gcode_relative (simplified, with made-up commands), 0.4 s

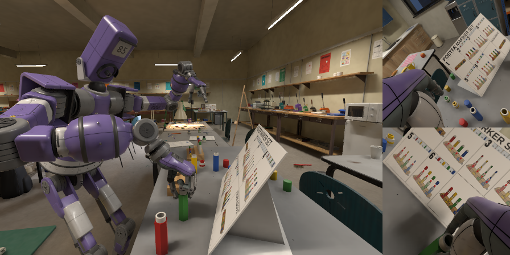R 577 -146 903, 0 0 -100, 93 36 0, 14, tips 15 26 125, 15 67 126, 6 43 74, -10 40 66. L 468 307 1185, 0 0 -100, -94 34 0, 72, tips 15 12 123, 15 -105 124, 6 -43 75, -10 -40 67. Base. Camera 780 -586 1181, -36 92 -15, 93 36 -1

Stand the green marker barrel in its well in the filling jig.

T1 G91 G1 X0.0 Y0.0 Z0.0 A0.0 B0.0 C0.0 S0.0
T1 M100 (thumb) 1.1 14.7 -5.0
T1 M100 (index) 2.2 -14.8 -5.0
T1 M100 (middle) 0.3 -0.3 -3.0
T1 M100 (ring) 0.0 0.0 -3.3
T2 G91 G1 X0.0 Y0.0 Z0.0 A0.0 B0.0 C0.0 S71.4
